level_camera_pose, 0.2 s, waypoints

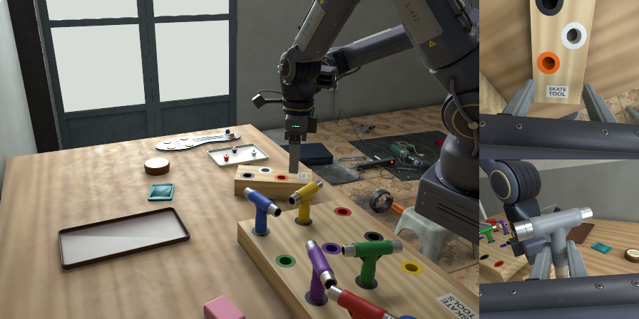R 142 280 1057, -59 10 -80, -81 0 59, 20. L 131 422 924, 0 100 0, 15 0 99, 66. Camera 1264, 0 41 91, 100 -1 0
R535570514441510420419500559020 L533606481500600500515500599066

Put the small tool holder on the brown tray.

R535570514441510420419500559000 L532606480500600500512500599099
